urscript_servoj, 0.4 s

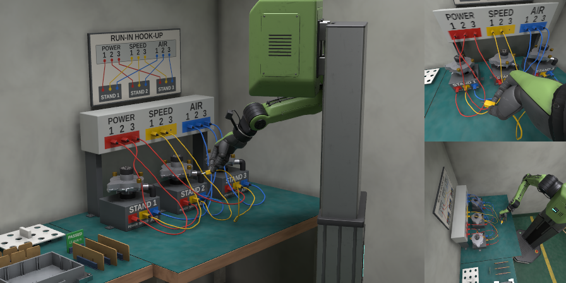R joints -44 45 129 -51 110, 311 -291 198, 34 43 -83, 57 -80 -18, 2, tips 17 34 124, 17 57 125, 7 45 62, -11 43 55. Torso joints 867. Base. Camera -196 1707 733, 24 -95 -21, -97 -24 -1
servoj([-0.7619, 0.7798, 2.2596, -0.8835, 1.9152])
rq_move(250)
set_thumb([0.017, 0.034, 0.124])
set_index([0.017, 0.057, 0.125])
set_middle([0.007, 0.045, 0.062])
set_ring([-0.011, 0.043, 0.055])
set_torso([0.867])
set_base([0.000, 0.000, 0.0000])

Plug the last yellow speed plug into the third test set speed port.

servoj([-0.6899, 0.9485, 2.3246, -1.1529, 2.1465])
rq_move(255)
set_thumb([0.018, 0.045, 0.121])
set_index([0.018, 0.046, 0.121])
set_ring([-0.011, 0.042, 0.056])
set_base([0.000, 0.000, 0.0001])
